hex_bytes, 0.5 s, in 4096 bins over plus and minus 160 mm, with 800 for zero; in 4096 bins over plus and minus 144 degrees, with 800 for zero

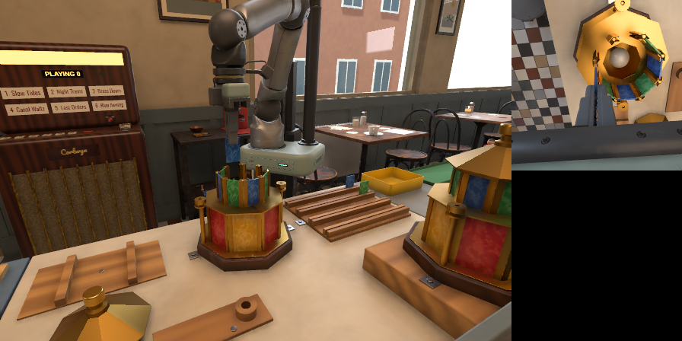R -56 124 607, 0 100 0, 43 0 -90, 2. Base. Camera 362, -1 32 95, 100 2 0

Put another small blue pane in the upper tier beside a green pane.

80F7F487D800800800FFF800800800
